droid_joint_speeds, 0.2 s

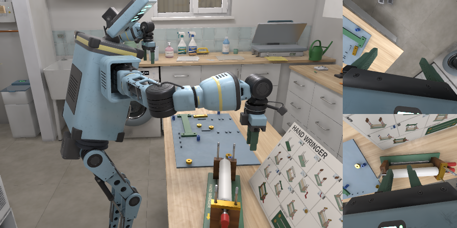R joints 104 95 -78 73 -92 98 8, 314 -727 228, 0 0 -100, -49 -87 1, 36. L joints 122 63 -79 117 -72 108 -122, 388 304 335, 0 1 -100, 0 100 1, 110. Torso joints 470. Base. Camera -320 -1333 689, 43 82 -38, 88 -47 -1

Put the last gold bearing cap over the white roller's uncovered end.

[0.00, 0.00, 0.00, -0.01, 0.00, 0.00, -0.01, 0.67, 0.00, 0.00, 0.00, 0.01, 0.00, 0.00, 0.01, 0.00, 0.000, 0.045, 0.158, 0.35]
